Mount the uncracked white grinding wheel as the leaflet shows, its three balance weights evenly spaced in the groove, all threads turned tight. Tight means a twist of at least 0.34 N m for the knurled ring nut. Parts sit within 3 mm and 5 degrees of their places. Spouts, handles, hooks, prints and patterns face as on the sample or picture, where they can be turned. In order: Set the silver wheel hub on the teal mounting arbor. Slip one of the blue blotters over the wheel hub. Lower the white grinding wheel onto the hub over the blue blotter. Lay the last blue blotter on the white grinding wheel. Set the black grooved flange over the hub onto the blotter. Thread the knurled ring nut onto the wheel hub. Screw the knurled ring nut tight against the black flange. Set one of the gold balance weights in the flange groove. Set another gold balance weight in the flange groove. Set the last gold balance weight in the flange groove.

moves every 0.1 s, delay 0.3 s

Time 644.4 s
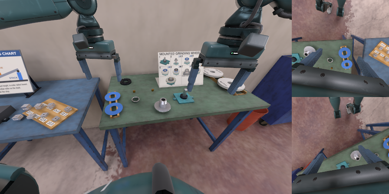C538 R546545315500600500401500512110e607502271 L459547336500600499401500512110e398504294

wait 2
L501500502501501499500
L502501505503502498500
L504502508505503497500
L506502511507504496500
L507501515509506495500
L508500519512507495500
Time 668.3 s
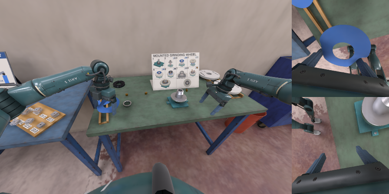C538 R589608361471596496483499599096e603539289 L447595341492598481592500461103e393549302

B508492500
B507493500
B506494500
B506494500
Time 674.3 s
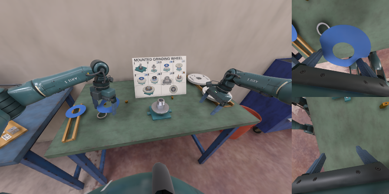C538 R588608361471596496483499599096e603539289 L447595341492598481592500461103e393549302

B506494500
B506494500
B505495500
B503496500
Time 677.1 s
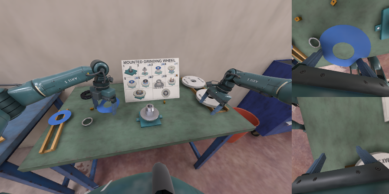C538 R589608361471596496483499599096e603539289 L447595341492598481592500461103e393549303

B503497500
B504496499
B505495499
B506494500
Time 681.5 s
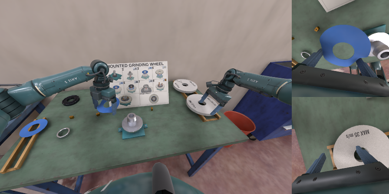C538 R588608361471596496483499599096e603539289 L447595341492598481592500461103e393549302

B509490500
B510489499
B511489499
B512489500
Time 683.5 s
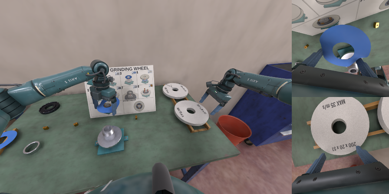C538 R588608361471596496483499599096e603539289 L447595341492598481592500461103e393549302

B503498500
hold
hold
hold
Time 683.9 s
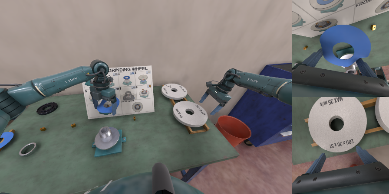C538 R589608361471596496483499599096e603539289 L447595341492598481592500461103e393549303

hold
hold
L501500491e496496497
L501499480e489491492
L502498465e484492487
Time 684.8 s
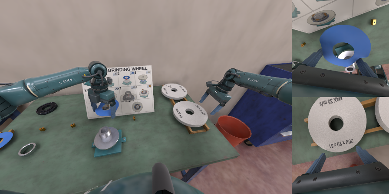C538 R588608361471595496483499599096e604539289 L447594333492598481592500461103e390546300

L502508474
L501508488
L501506496
L500503500
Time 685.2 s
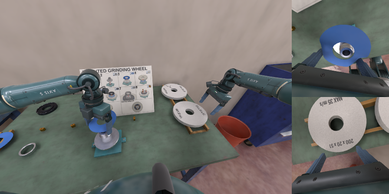C538 R588608361471595496483499599096e604539290 L448594312492598482592500461103e383547293

hold
hold
hold
hold
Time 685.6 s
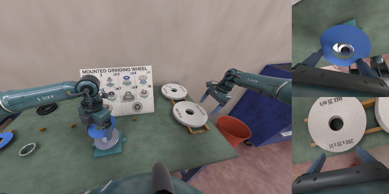C538 R588608361471596496483499599096e604539289 L449597309492598481592500461103e383548292

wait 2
L501503496499499503500
L502508492498499506500
L503514491497500507500
L502519493498501506500
L501521496
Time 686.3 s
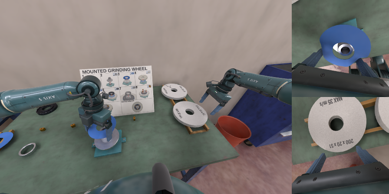C538 R589608361471596496483499599096e604539290 L449598308490597480592502462103e383548293

L500520499
L499515500
L500508500
L500503500
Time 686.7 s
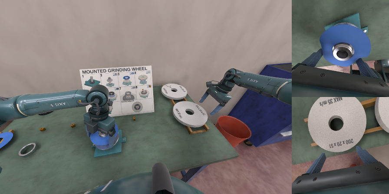C538 R588608361471596496483499599096e604539289 L449605306483596478592507461103e387551296

hold
hold
hold
L500500500500500500507
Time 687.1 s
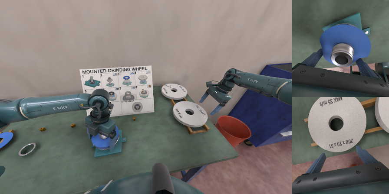C538 R588608361471596496483499599096e604539289 L449609306483596478592507461103e387553296

hold
hold
hold
L499497498
L498493494
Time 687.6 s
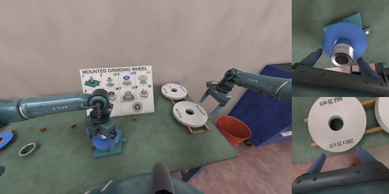C538 R588608361471596496483499599096e604539289 L449609306483596478592507461110e387553296

L498482493
L501468496500500499500
L514462505500504497500e508483511
L534467518501510493500e523484524
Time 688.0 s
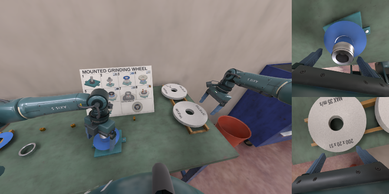C538 R588608361471596496483499599096e604539289 L449607305483596478592507461110e386552295

L551477528502515490500e534483532
L558488532503518488500e539490531
L559497533505518488486e542497528
L560505534505518488500
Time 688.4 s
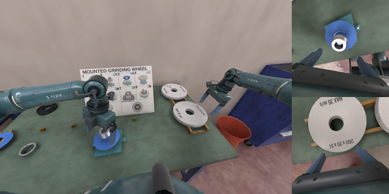C538 R589608361471596496483499599096e604539290 L455594307487597480589503455110e390547300

L561512535506518489500
L560514535507518489500
L559517534507519489500
L560517535508519489500
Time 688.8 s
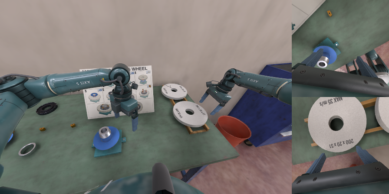C538 R588608361471596496483499599096e604539290 L480591320499599487574492433100e407544312

L560517534509518490500
L560517534509518490500
L558517534509518491500
L555516533510517492500
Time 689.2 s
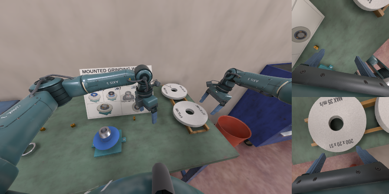C538 R589608361471596496483499599096e604539289 L505597334512599494553489416096e426548318

L546515527509514493500
L533515520507510495500
L519514512505506497500
L508511506
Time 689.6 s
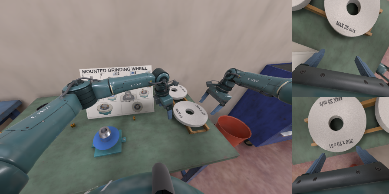C538 R589608361471596496483499599096e604539289 L529603348524597502528495404096e446552319

L502506502
hold
hold
hold
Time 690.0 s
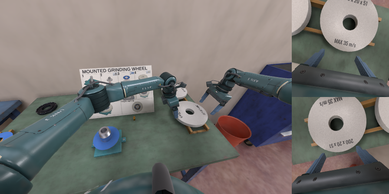C538 R588608361471596496483499599096e604539289 L539608353529596506518500402096e455555318

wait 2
R501507501 L502507499
R501515502 L504514497
R501523503499499500500 L506522496499500500500
R501526504 L507524496
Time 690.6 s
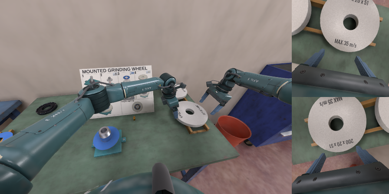C538 R589608361471596496483499599096e604539289 L539608353529595506519501402096e455555318

R499524503 L508521497
R496518502 L509514498
R493509500 L510507499
R492503499 L510503501
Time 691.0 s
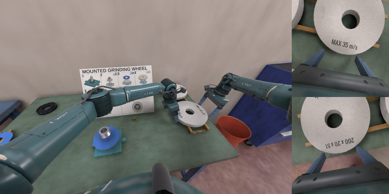C538 R589616362471595495482500598096e600545292 L541616352529596505519500402096e457559317

R494500498 L507500501
R492500499 L507499501
L507499501
hold
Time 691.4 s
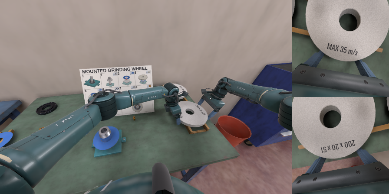C538 R587621362471596495482500598096e599547293 L544620352529596505519500402097e462561315

hold
R492495500 L507495501
R492490500 L507489501
R491481499 L507480500
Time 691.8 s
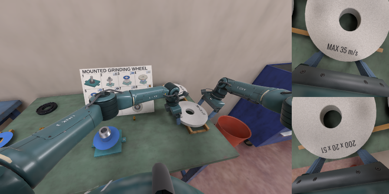C538 R587621362472596495483500598096e599547293 L544620352528596504518499402097e463560315

R489473497 L505471498
R481470493 L498468493
R473472487 L489470488
R462477480e515477487 L479475480
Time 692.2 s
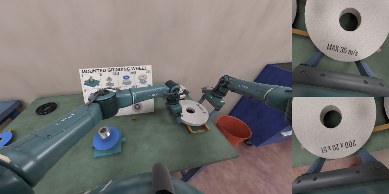C538 R587617362473596495483500598097e600545291 L544617352527596504518499402097e462559315

R454481474e513476488 L471478474
R449483470 L467481470
R447482469 L466481470
R446482469500499503500 L465481469
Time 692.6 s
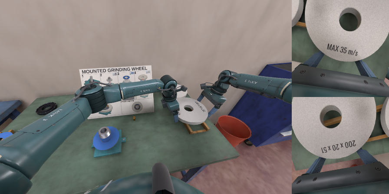C538 R579609356473596495483500598097e606537287 L535608346527596505518500402097e452555318

R446482469 L465480469
R446482468 L465481468
R446482468 L466481468
R446482468e492482502 L466481468
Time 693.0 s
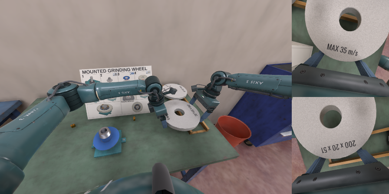C538 R561604344473596495482500598097e610530282 L518604334526596505519500402097e431554318

R446482469 L466481469500501496500
R446482469 L466481469
R447482469 L467482470
R450483471 L470483471
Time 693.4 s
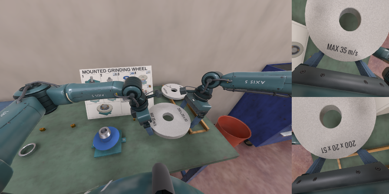C538 R544598331474596495481500598097e609523282 L500598321526596505520500402097e413551313

R455484475 L475485475
R463487480 L483488481
R471489486 L491491486
R479492491 L499493492
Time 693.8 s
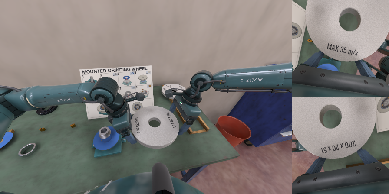C538 R527593320474596494481501598097e604517284 L483592309526596505520499402097e396549304

R484494495 L504494496
R487495498 L507495498
hold
hold
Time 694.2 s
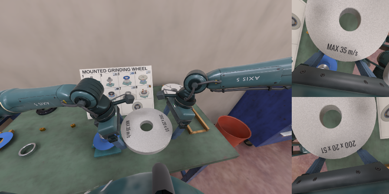C538 R520591315474596494481501598097e600514286 L476591304526596505520499402097e388547297

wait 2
B500501502
B501503505
B502504509
B502505511
B502506513
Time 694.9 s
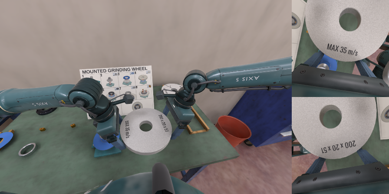C538 R520591315474596494480501598097e599514286 L476590304526596505520499402097e387547297

B503507514
B503507516
B503507517
B503508517
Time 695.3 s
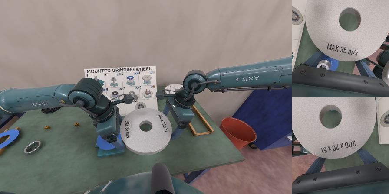C538 R520591315474596493480501598097e599514286 L476590304526597505520499402097e387547297

B504508517
B504508517
B503507516
B502506514
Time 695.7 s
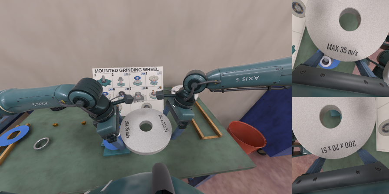C538 R520591315474596494480501598097e599514286 L476590304526597505520499402097e387547297

B502505513
B502505511
B502504508
B501503505
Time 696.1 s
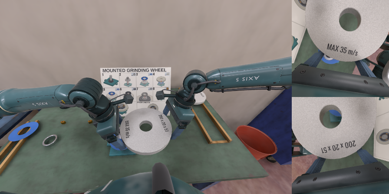C538 R520591315474596493480501598097e599514286 L476590304526596504520499402097e387547297

hold
B500500502
B501501503
B501503506
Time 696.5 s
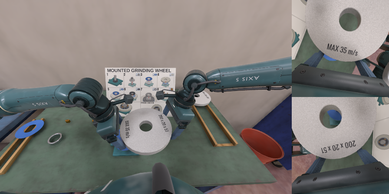C538 R520591314474596493481501598097e599514286 L476590304526596504520499402097e387547297

B502504508
B502505511
B503506513
B503507515
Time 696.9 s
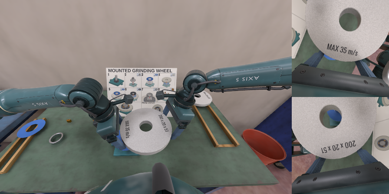C538 R520591315474596493480501598097e599514286 L476590304526597505520499402097e387547297

B503507516
B503508517
B503508517
B503508518
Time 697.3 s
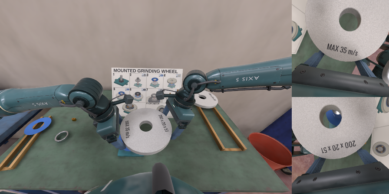C538 R520591315474596494480501598097e599514286 L476590304526596505520499402097e387547297

B503507517
B503507515
B503506514
B503506512
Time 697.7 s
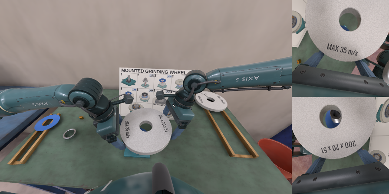C538 R520591314474596493480501598097e599514286 L476590304526596504520499402097e387547297

B502505510
B501504507
B501502505
hold
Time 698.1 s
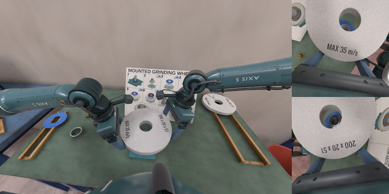C538 R520591315474596493480501598097e599514286 L476590304526596504520499402097e387547297

hold
hold
hold
hold
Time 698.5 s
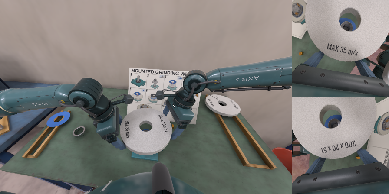C538 R520591315474596494480501598097e599514286 L476590304526596505520499402097e387547297

R489495498501503504500 L509496501501503496500
R490496497501505504500 L509496502501505496500
R490496495501508504500 L508496504501509496500
R491496493501511503500 L508497507501512496500
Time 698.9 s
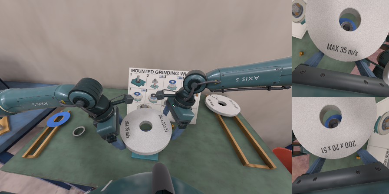C538 R520591315474596494480501598097e599514286 L476590304526596505520499402097e387547297

R491496492501514503500 L508498509501514496500
R491496491501515504500 L508499509501516496500
R490497491501515504500 L508499508500516496500
R490498493501513504500 L509500506500514497500
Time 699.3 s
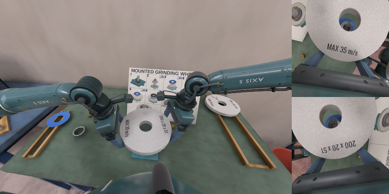C538 R520591313474596496489501599097e600513285 L475590306526596502511499401097e387547296

R491502497501508503500 L509504502500509497500
R491505501502504503500 L509507499
R491504502 L509506497500503496500
R491500503 L508502497
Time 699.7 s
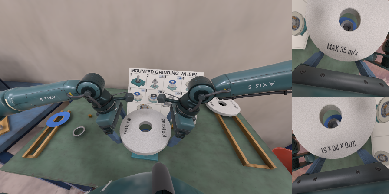C538 R520592308473596501508501600097e600510283 L475592311527596497493499400097e387548297

R491497503
L509497496500502497500
L509496496
hold
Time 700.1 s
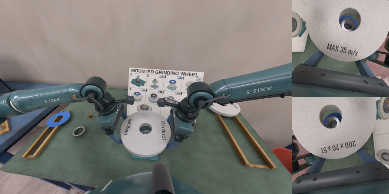C538 R520596308474596502511501599097e599510284 L475595311527596497490499401097e387550297

hold
R492498502 L509499496
R492501501 L510502495501502497500
R493504500502501504500e497499501 L510505494
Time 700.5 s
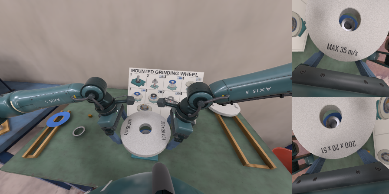C538 R520596308474596502511501599097e599510284 L475595311527596497490499401097e387550297

R492506500e497499502 L510507494
R492508501502501504500e496502504 L510510494
R491509502e496505506 L509511495
R491510502 L509511496
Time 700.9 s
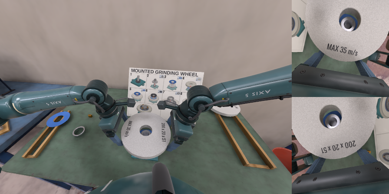C538 R520599307473596503511500599097e599510285 L476598311527596498490500401097e388551297

R491510503 L509511496
R491510503 L509511496
R491509503 L509511497
R491510503e498512506 L509511496
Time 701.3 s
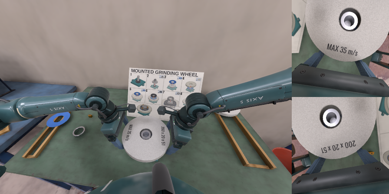C538 R521605307473596503511500599097e598512286 L476604310527596498490500400097e387553296

R491511503e502517506 L509512496
R491509503502501503500e501515505 L509511496
R492506503 L509508496
R491502503 L509504496
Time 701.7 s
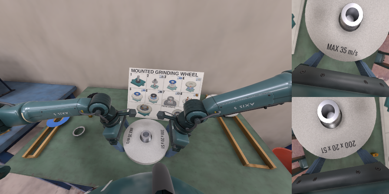C538 R521611307473596503511500599097e597516289 L476610310527596498490500400097e388556296

R491502503 L508502496500502497500
L508503496
hold
R492501503 L508502496
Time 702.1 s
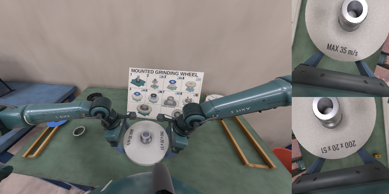C538 R520614307473596504511499599097e598520290 L476613311527596498490501400097e388558296

hold
R493501503 L507502496
R497501502501501502500 L502502496499503498500
R503499501e511508495 L496500497
R509492500e519508489 L490489498
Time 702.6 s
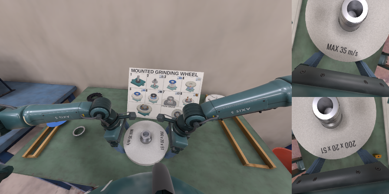C538 R520614307472596504511499599097e598521290 L476613311528596499490502400097e387558295

R514482500 L484476501499500500500
R512471508 L475469505498495501500
R507466520 L464471509497489502500
R505478537 L450484513495482504500
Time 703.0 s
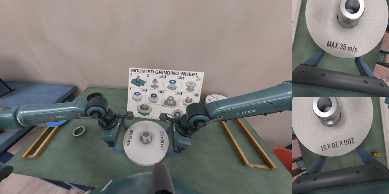C538 R523612307471595505512499599096e602523288 L473611310529596498488501401096e385557293

R505495551 L440498516494476505500
R504505555 L435506517493474506500
R503506551500500500460 L433507518494474506514
R503504540500500500460 L432507518495474506500
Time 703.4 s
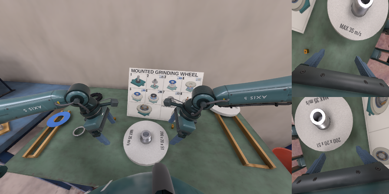C538 R526602318470595505512498599096e606520284 L457602315526597498508496400096e377550284

R502503529500500500460 L433507517495474506500
R501502517501500500460 L434507517496473506500
R501501508501501500463 L434507517497473506500
L433507517497473507500
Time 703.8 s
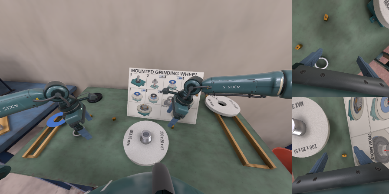C538 R527604337470595504512499599077e600526290 L429604322519598498545490411110e369546269

L433506517497473507500
L434506518498473506500
L435506517499474506500
L437507516499475506500
